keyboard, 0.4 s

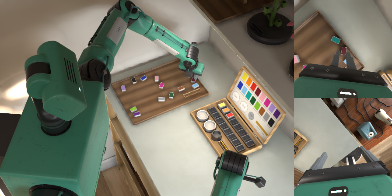R 217 1272 621, 0 100 0, -12 0 -99, 110. L 167 1460 1345, 13 95 28, 92 0 -40, 22. Camera 1509, -3 77 64, 100 4 0

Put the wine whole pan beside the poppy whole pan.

L> a1 f2 w1
